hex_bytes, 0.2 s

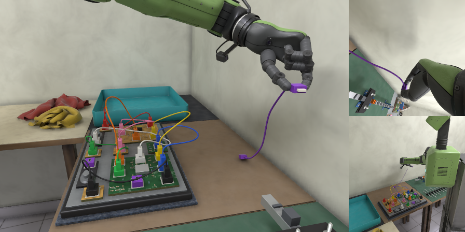R 208 77 393, -2 57 -82, 100 -4 -5, 7, tips 15 30 124, 16 59 125, 7 45 63, -10 43 56. Base. Camera 359, 0 32 95, 100 1 0

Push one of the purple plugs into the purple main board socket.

85969E7F57E57C488AFFF7E97FF8018008008008008008008008008007FF800803
